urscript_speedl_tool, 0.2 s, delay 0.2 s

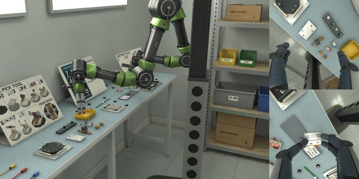R 11 660 2141, 12 99 2, 59 -6 -81, 34, tips 0 -25 144, 12 26 146, -12 26 146. L -291 582 1496, 0 100 0, -30 0 96, 126, tips 0 75 145, 12 -74 146, -12 -74 146. Base. Camera 1632, 0 31 95, 100 0 0

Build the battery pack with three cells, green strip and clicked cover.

speedl(in_tool([0.161, -0.171, 0.017, -0.06, -0.12, 0.81]), a=5) # right
rq_move(216) # right
set_thumb([0.000, 0.000, 0.000]) # right
set_index([0.000, 0.000, 0.000]) # right
set_middle([0.000, 0.000, 0.000]) # right
speedl(in_tool([0.000, 0.000, 0.000, 0.00, 0.00, 0.00]), a=5) # left
rq_move(0) # left
set_thumb([0.000, 0.000, 0.000]) # left
set_index([0.000, 0.000, 0.000]) # left
set_middle([0.000, 0.000, 0.000]) # left
set_base([0.000, 0.000, 0.00])
